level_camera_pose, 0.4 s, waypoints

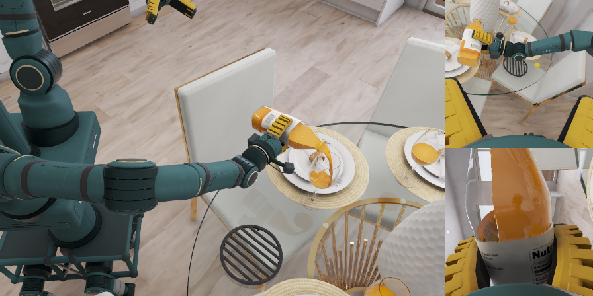R 195 741 679, 67 0 74, 12 99 -11, 59. L -115 493 849, 51 43 -75, -74 -22 -63, 87. Camera 1740, 1 77 64, 100 -2 0
R549685420567500574512599489059 L471623462551543425426478437087

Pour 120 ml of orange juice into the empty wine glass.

R549685420567500574511599490050
